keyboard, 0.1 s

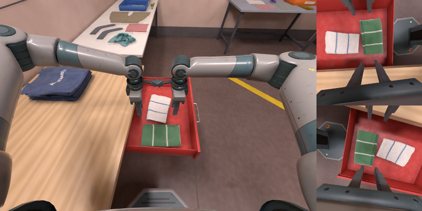R 86 542 421, 0 100 0, -2 0 100, 40. L -99 542 418, -1 100 -1, 2 -1 -100, 40. Base. Head 0 50. Camera 1433, 0 77 64, 100 0 0

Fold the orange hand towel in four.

R> s1 L> a1 s1 B -13 3 2.8
